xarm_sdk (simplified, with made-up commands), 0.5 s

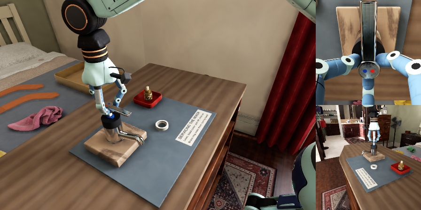R 579 188 163, 0 0 -100, 50 87 0, 23, tips 0 -20 145, 18 10 145, -17 9 145. Base. Camera 198 482 487, 46 -67 -58, -84 -54 -4
arm.set_servo_cartesian([578.6, 187.5, 163.4, 180.0, -0.2, 150.3])
arm.set_gripper_position(140)
arm.move_thumb(0.0, -19.6, 144.8)
arm.move_index(17.6, 10.3, 145.3)
arm.move_middle(-16.6, 9.5, 144.6)
base.move(0.0, 0.0, 0.0)

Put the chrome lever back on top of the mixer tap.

arm.set_servo_cartesian([579.3, 186.9, 155.5, 180.0, -0.2, 150.3])
arm.set_gripper_position(183)
arm.move_thumb(0.0, 15.2, 120.9)
arm.move_index(-23.5, -14.5, 105.3)
arm.move_middle(23.6, -14.2, 106.6)
base.move(-0.2, -0.1, 0.0)
